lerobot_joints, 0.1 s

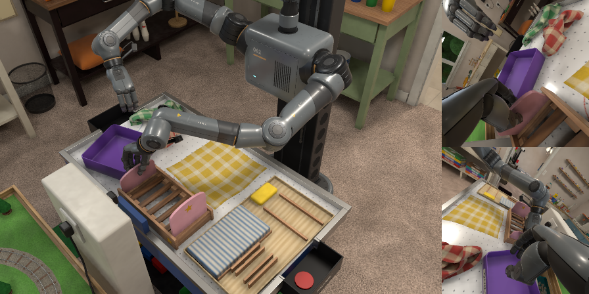R joints 104 94 -114 90 -33 62 107, 540 -299 204, -1 0 -100, 37 93 0, 24, tips 17 26 123, 25 67 125, 6 67 124, -14 67 121. L joints 70 14 -47 64 73 -66 -48, 670 -119 95, 29 1 -96, 7 100 4, 4, tips 17 -37 123, 24 -58 125, 6 -58 124, -13 -56 120. Torso joints 510. Base. Camera 1115 752 1070, -50 -52 -69, -70 72 -4
{"right_j1.pos": 104.4, "right_j2.pos": 93.8, "right_j3.pos": -114.2, "right_j4.pos": 89.7, "right_j5.pos": -32.8, "right_j6.pos": 62.1, "right_j7.pos": 106.9, "right_grip.pos": 25, "right_thumb_x.pos": 17.2, "right_thumb_y.pos": 26.3, "right_thumb_z.pos": 123.4, "right_index_x.pos": 25.3, "right_index_y.pos": 66.6, "right_index_z.pos": 124.7, "right_middle_x.pos": 5.6, "right_middle_y.pos": 66.8, "right_middle_z.pos": 124.4, "right_ring_x.pos": -14.4, "right_ring_y.pos": 67.0, "right_ring_z.pos": 121.0, "left_j1.pos": 70.5, "left_j2.pos": 13.5, "left_j3.pos": -47.1, "left_j4.pos": 63.9, "left_j5.pos": 72.6, "left_j6.pos": -66.4, "left_j7.pos": -47.8, "left_grip.pos": 4, "left_thumb_x.pos": 16.5, "left_thumb_y.pos": -36.9, "left_thumb_z.pos": 123.4, "left_index_x.pos": 24.4, "left_index_y.pos": -57.6, "left_index_z.pos": 124.7, "left_middle_x.pos": 5.6, "left_middle_y.pos": -57.6, "left_middle_z.pos": 124.4, "left_ring_x.pos": -13.4, "left_ring_y.pos": -56.1, "left_ring_z.pos": 120.5, "t1.pos": 509.7, "forward.pos": 0.0, "left.pos": 0.0, "turn_left.pos": 0.0}

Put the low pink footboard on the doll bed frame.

{"right_j1.pos": 104.5, "right_j2.pos": 93.8, "right_j3.pos": -114.2, "right_j4.pos": 89.7, "right_j5.pos": -32.8, "right_j6.pos": 62.0, "right_j7.pos": 107.0, "right_grip.pos": 25, "right_thumb_x.pos": 17.3, "right_thumb_y.pos": 26.2, "right_thumb_z.pos": 123.4, "right_index_x.pos": 25.4, "right_index_y.pos": 66.5, "right_index_z.pos": 124.8, "right_middle_x.pos": 5.6, "right_middle_y.pos": 66.1, "right_middle_z.pos": 124.0, "right_ring_x.pos": -14.2, "right_ring_y.pos": 66.8, "right_ring_z.pos": 120.9, "left_j1.pos": 70.0, "left_j2.pos": 13.5, "left_j3.pos": -47.3, "left_j4.pos": 64.0, "left_j5.pos": 72.4, "left_j6.pos": -66.0, "left_j7.pos": -48.1, "left_grip.pos": 0, "left_thumb_x.pos": 16.5, "left_thumb_y.pos": -41.9, "left_thumb_z.pos": 121.4, "left_index_x.pos": 24.4, "left_index_y.pos": -53.6, "left_index_z.pos": 122.7, "left_middle_x.pos": 5.6, "left_middle_y.pos": -56.3, "left_middle_z.pos": 124.0, "left_ring_x.pos": -13.3, "left_ring_y.pos": -53.9, "left_ring_z.pos": 119.1, "t1.pos": 509.7, "forward.pos": 0.0, "left.pos": 0.0, "turn_left.pos": 0.0}
